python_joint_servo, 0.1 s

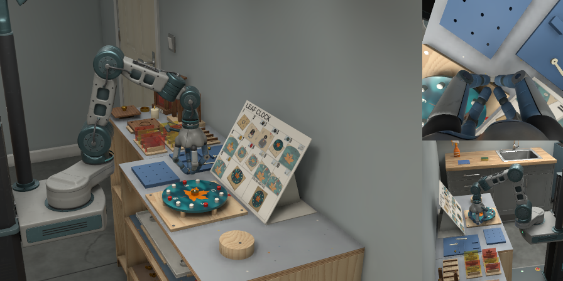R joints -42 61 6 117 0 57 -11, 488 1 54, 0 0 -100, 99 -15 0, 17, tips 0 -20 157, 19 0 156, 0 16 155, -16 0 155. Torso joints 583. Base. Camera -140 -1639 871, 37 85 -38, 92 -39 0
arm.servo_j([-0.726, 1.068, 0.102, 2.047, 0.001, 0.988, -0.188])
arm.gripper.move(0.017)
arm.move_thumb(0.000, -0.020, 0.157)
arm.move_index(0.019, 0.000, 0.156)
arm.move_middle(0.000, 0.016, 0.155)
arm.move_ring(-0.016, 0.000, 0.155)
torso.move(0.583)
base.move(0.000, 0.000, 0.000)

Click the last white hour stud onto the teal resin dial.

arm.servo_j([-0.688, 1.046, 0.093, 2.036, 0.000, 1.009, -0.368])
arm.gripper.move(0.015)
arm.move_thumb(0.000, -0.018, 0.156)
arm.move_index(0.015, 0.000, 0.154)
arm.move_middle(0.000, 0.016, 0.156)
arm.move_ring(-0.017, 0.000, 0.155)
